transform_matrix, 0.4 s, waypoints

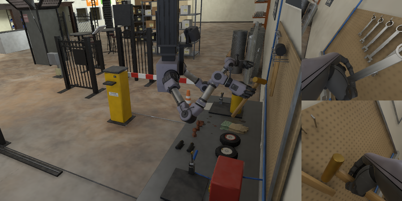R 582 -463 681, 85 41 -34, 38 -91 -15, 13, tips 15 30 124, 21 58 125, 5 57 125, -12 57 122, -31 62 109. L 735 257 625, 83 -50 -23, -50 -86 7, 6, tips 15 -30 109, 22 -57 110, 5 -45 63, -12 -43 55, -28 -40 50. Base. Camera 266 -1780 1196, -22 88 -42, 97 22 -5
right matrix: 0.370 0.384 0.846 0.582 0.007 -0.912 0.411 -0.463 0.929 -0.146 -0.340 0.681; gripper: 0.013; thumb: 0.015 0.030 0.124; index: 0.021 0.058 0.125; middle: 0.005 0.057 0.125; ring: -0.012 0.057 0.122; little: -0.031 0.062 0.109
left matrix: 0.233 -0.501 0.833 0.735 -0.062 -0.863 -0.502 0.257 0.970 0.066 -0.232 0.625; gripper: 0.006; thumb: 0.015 -0.030 0.109; index: 0.022 -0.057 0.110; middle: 0.005 -0.045 0.063; ring: -0.012 -0.043 0.055; little: -0.028 -0.040 0.050
base: 0.000 0.000 0.000

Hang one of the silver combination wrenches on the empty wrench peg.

right matrix: 0.265 0.599 0.755 0.581 0.024 -0.787 0.616 -0.471 0.964 -0.145 -0.223 0.764; gripper: 0.000; thumb: 0.020 0.061 0.112; index: 0.020 0.042 0.118; middle: 0.005 0.049 0.121; ring: -0.012 0.051 0.119; little: -0.032 0.062 0.109
left matrix: 0.198 -0.456 0.867 0.758 0.049 -0.879 -0.474 0.242 0.979 0.136 -0.152 0.684; gripper: 0.000; thumb: 0.018 -0.041 0.103; index: 0.021 -0.051 0.107; little: -0.027 -0.040 0.050
